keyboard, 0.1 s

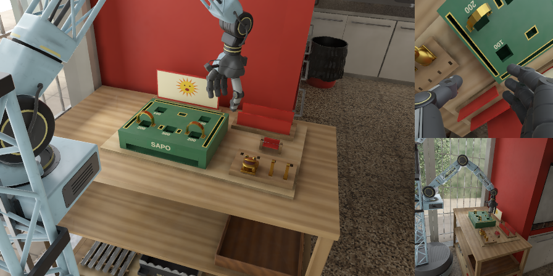R 91 569 1111, -5 100 4, -49 -6 87, 83, tips 0 -54 176, 30 52 178, 0 52 178, -30 52 178. Camera 777, 2 56 83, 100 -4 0

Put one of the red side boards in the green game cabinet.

> d10 f5 w7 e4
